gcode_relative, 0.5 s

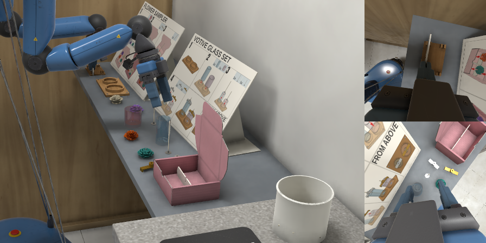R 298 -478 158, 8 -42 -91, -91 -41 10, 63. L 481 189 37, 16 42 -89, 93 -36 0, 2. Base. Camera -779 -1774 848, 61 68 -41, 76 -65 5

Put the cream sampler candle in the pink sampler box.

T1 G91 G1 X56.8 Y125.1 Z-19.9 A5.9 B2.0 C33.7 S62.8
T2 G91 G1 X0.0 Y0.0 Z0.0 A0.0 B0.0 C0.0 S0.0
